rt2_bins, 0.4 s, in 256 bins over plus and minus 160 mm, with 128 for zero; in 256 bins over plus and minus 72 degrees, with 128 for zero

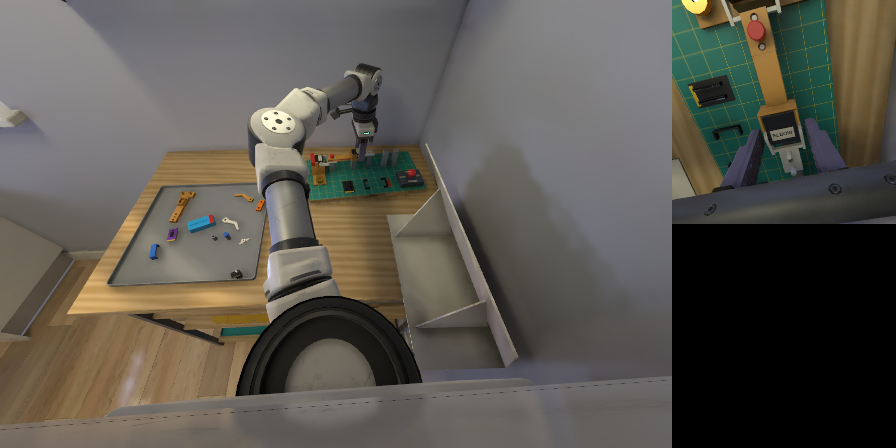R 885 -123 91, 0 0 -100, 100 8 0, 46. Base. Head -3 54. Camera 243 -4 572, 58 -3 -81, -6 -100 0

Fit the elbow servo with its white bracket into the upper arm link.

0 128 133 156 128 128 128 147 128 128 128 128 128
